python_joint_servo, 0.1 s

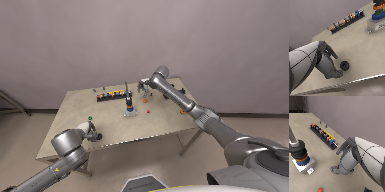R joints 38 29 -31 106 44 -79 33, 661 -95 880, -14 22 -96, 92 40 -4, 32, tips 13 18 134, 16 84 136, 7 47 80, -11 43 71. L joints 9 50 -48 141 3 -89 78, 443 228 809, 2 -9 -100, -98 -19 0, 31, tips 13 -18 134, 16 -84 135, 7 -47 80, -11 -44 71. Torso joints 703. Base. Camera 134 -14 1403, 68 -13 -72, -19 -98 0
right.servo_j([0.658, 0.504, -0.538, 1.843, 0.774, -1.385, 0.572])
right.gripper.move(0.032)
right.move_thumb(0.013, 0.018, 0.134)
right.move_index(0.016, 0.084, 0.136)
right.move_middle(0.007, 0.047, 0.080)
right.move_ring(-0.011, 0.043, 0.071)
left.servo_j([0.149, 0.871, -0.846, 2.466, 0.045, -1.555, 1.365])
left.gripper.move(0.031)
left.move_thumb(0.013, -0.018, 0.134)
left.move_index(0.016, -0.084, 0.135)
left.move_middle(0.007, -0.047, 0.080)
left.move_ring(-0.011, -0.044, 0.071)
torso.move(0.703)
base.move(0.000, 0.000, 0.000)

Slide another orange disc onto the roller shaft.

right.servo_j([0.620, 0.486, -0.582, 1.818, 0.582, -1.370, 0.666])
right.move_thumb(0.014, 0.018, 0.134)
right.move_middle(0.007, 0.047, 0.079)
left.gripper.move(0.032)
left.move_thumb(0.013, -0.017, 0.134)
left.move_index(0.016, -0.083, 0.135)
